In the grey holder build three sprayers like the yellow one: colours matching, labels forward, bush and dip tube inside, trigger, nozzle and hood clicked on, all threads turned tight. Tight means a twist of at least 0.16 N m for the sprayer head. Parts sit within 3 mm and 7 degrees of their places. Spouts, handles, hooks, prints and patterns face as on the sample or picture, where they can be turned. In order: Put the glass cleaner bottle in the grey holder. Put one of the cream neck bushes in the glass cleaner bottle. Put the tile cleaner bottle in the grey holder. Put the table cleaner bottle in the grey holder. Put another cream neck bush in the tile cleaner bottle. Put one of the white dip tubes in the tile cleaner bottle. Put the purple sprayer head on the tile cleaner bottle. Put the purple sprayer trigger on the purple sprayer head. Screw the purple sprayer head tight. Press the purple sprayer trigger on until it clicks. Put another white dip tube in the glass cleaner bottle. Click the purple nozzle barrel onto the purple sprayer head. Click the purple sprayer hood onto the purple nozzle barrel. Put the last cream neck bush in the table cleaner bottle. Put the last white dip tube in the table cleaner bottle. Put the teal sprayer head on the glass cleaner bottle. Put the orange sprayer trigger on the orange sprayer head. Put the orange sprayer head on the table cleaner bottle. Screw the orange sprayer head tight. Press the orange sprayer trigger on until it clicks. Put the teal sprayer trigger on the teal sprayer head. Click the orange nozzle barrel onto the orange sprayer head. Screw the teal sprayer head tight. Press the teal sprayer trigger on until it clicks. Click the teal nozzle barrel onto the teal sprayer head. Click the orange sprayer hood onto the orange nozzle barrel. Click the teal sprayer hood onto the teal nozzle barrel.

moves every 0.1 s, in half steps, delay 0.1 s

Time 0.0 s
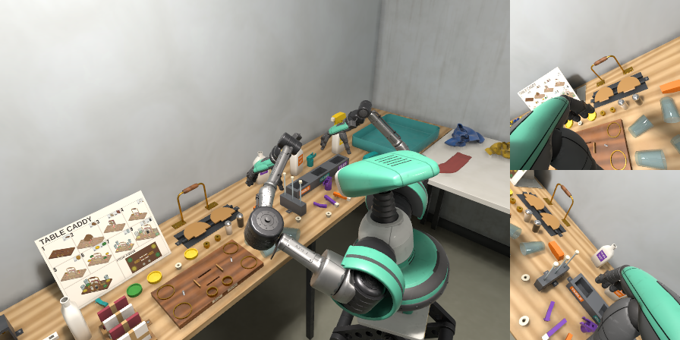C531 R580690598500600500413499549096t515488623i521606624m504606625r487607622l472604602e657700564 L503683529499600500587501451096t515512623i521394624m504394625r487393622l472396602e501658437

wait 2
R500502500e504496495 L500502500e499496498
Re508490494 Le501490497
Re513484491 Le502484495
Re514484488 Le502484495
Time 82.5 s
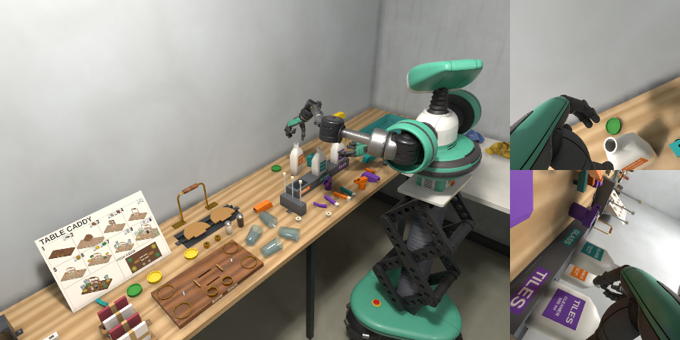C531 R611738680435523572425497434096t515491624i524601626m506603625r490540566l479539559e738694677 L544714685499600500582501443059t515490624i523417626m506417626r490459565l479461559e572660585

L500530500t500495500i500505500m500505500
L500540500m500505500
L498542501500502500500t500495500i500505500m500506500
L500536500t500496500i500505500m500506500
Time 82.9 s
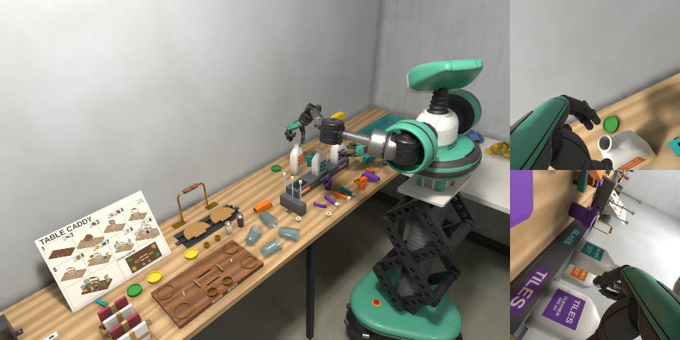C531 R611738680435523572425497434096t515491624i524601626m506603625r490540566l479539559e738694677 L543722685499600500582501442048t515485624i523422626m506422626r490459565l479461559e572664586

L502528499t500496500i500505500m500506500
L500514500t499496500i500506500m500506500
L500506500t499496500i500506500m500506500
Lt500496500i500506500m500506500
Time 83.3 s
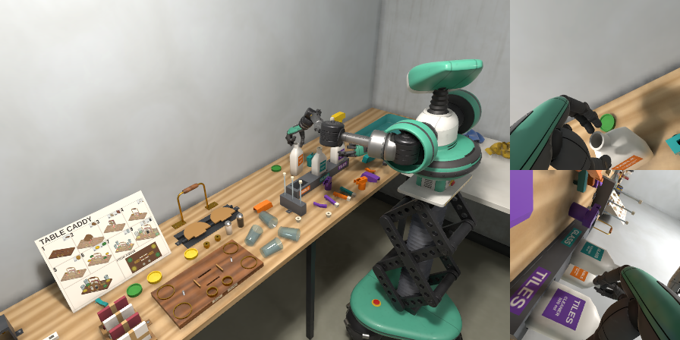C531 R611738680435523572425497434096t515491624i524601626m506603625r490540566l479539559e738694677 L543726685499600500581501442036t515481625i523429626m506430626r490459565l479461559e572666586

Lt500496500i500506500m500506500
Lt500495500i500506500m500506500
Lt500495500i500506500m500506500
Lt500495500i500506500m500506500
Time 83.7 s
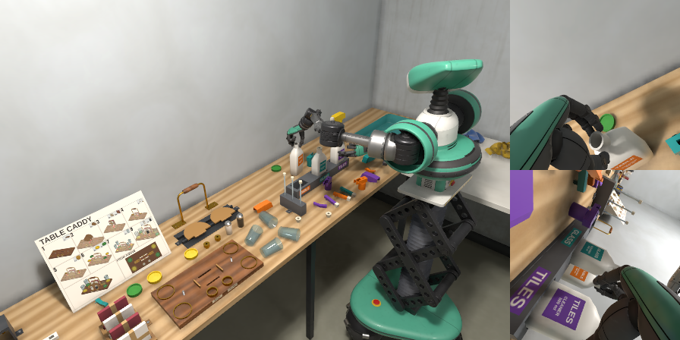C531 R611738680435523572425497434096t515491624i524601626m506603625r490540566l479539559e738694677 L543726685499600500581501442024t515476625i523436626m506437626r490459565l479461559e572666586

Lt500495500i500506500m500504500
Lt500498499i500502499m500502499
Lt501490497i499504498m500505497l500500499
L500496500t501482495i499507497m499508496r500500497l500500497
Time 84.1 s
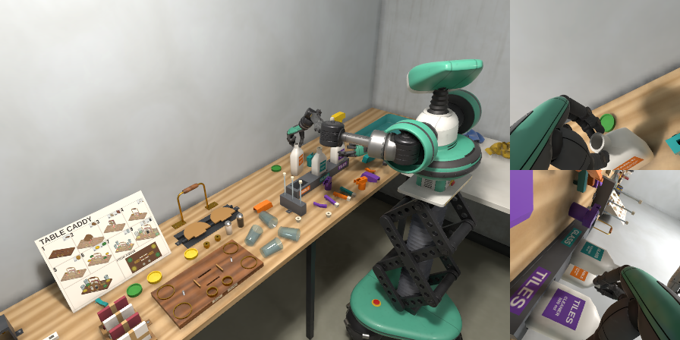C531 R611738680435523572425497434096t515491624i524601626m506603625r490540566l479539559e738694677 L543726685499600500581501442021t515475624i524439625m507439626r490459565l479461559e572666586

L500478496t502477494i499510497m499510496
L500454487t502479494m499510496
L500434462500504500500t501480494r499500497l501499498e469458455
L498424433500508500500i498511496m500511495l501499498
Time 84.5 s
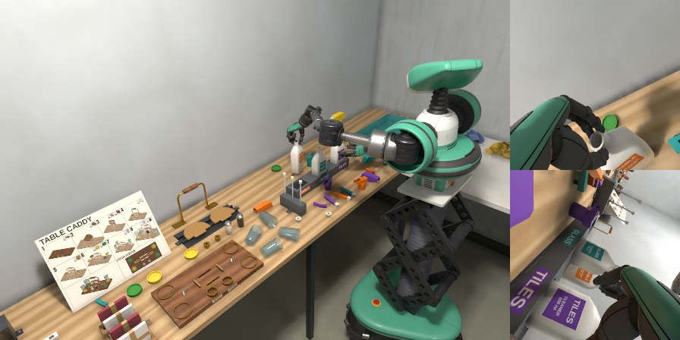C531 R611738680435523572425497434096t515491624i524601626m506603625r490540566l479539559e738694677 L544718682499600501581501441019t516473624i525439626m506439626r490459562l479461556e569661581

L496424409500512500500r500500497l501499498
L496432395499514498500r500499497l500500498
L498452386499514498500
L497474381499514498500i497510497r500499497l500500498
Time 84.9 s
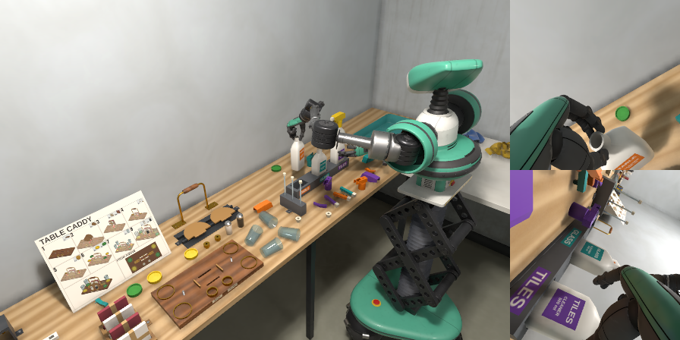C531 R611738680435523572425497434096t515491624i524601626m506603625r490540566l479539559e738694677 L543704658498600501574502433018t516473624i525439625m506439626r490459559l479460553e560654558

L497500384499514498500e483500375
L498516394499514498500
L499522419499510498500r499499499l500499499
L500518445499508498500
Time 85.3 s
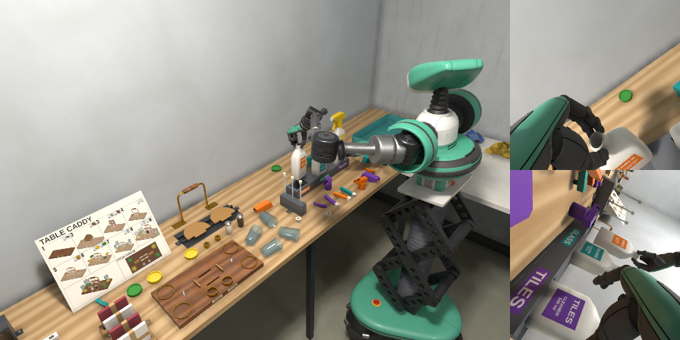C531 R611738680435523572425497434096t515491624i524601626m506603625r490540566l479539559e738694677 L543707639499600502569502428019t516473624i524439626m506439626r490458557l479459552e558656535

L500508475
L501502493
L500500500498500501500
hold
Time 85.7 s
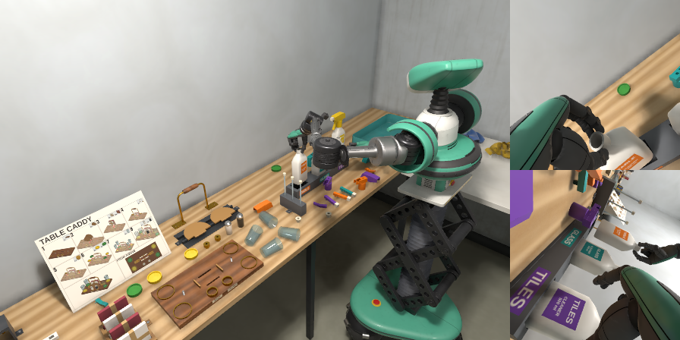C531 R611738680435523572425497434096t515491624i524601626m506603625r490540566l479539559e738694677 L543708636499600501568501426019t516473624i524439626m506439626r490458556l478459551e558657531

hold
L500508500502508499500
L498516501503514501500
L497520499503516501500
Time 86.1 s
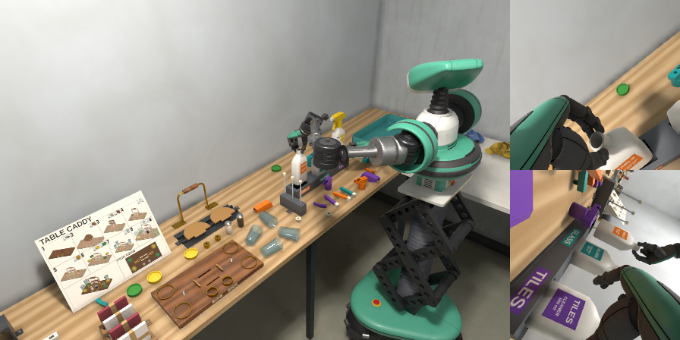C531 R611738680435523572425497434096t515491624i524601626m506603625r490540566l479539559e738694677 L542710636499600502563502422019t516473624i524439626m506439626r490458556l478459551e558658531

L497516499503514501500
L499510498502510499500
hold
hold
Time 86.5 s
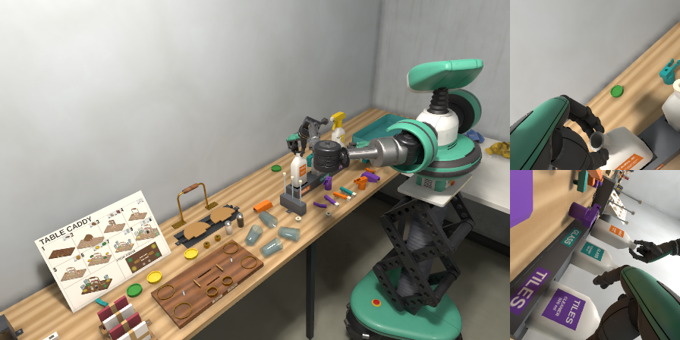C531 R611738680435523572425497434096t515491624i524601626m506603625r490540566l479539559e738694677 L542712636499600503558503419019t516473624i524439626m506439626r490458556l478459551e558659529

hold
hold
L501506502
L501514502
L501516502
